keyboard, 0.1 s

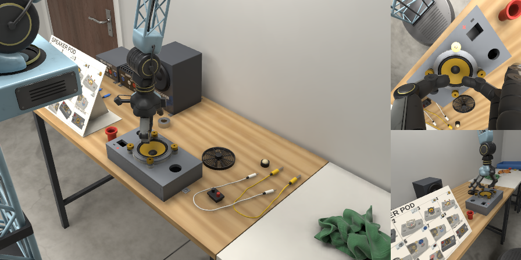R -159 851 1178, -1 100 1, 5 -1 100, 24, tips 0 -25 158, 30 118 163, 0 22 160, -30 124 157. Base. Camera 996, 0 58 82, 100 0 0

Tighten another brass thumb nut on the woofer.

> a8 f1 w1 q10 index 0 -1 1
